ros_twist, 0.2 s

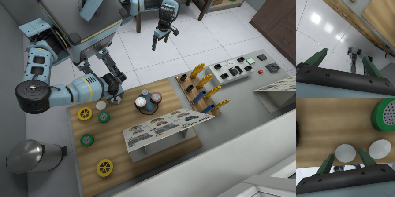R 414 -146 29, 0 0 -100, -27 -96 0, 76. L 381 296 192, -1 -1 -100, -1 -100 1, 110. Base. Camera 780 -317 839, -24 36 -90, 72 69 8

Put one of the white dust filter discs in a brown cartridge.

right_twist: {linear: {x: 0.000, y: 0.000, z: 0.000}, angular: {x: 0.00, y: 0.00, z: 0.00}}
right_gripper: {position: 0.040}
left_twist: {linear: {x: 0.000, y: 0.000, z: 0.000}, angular: {x: 0.00, y: 0.00, z: 0.00}}
left_gripper: {position: 0.110}
cmd_vel: {linear: {x: 0.000, y: 0.000}, angular: {z: 0.00}}
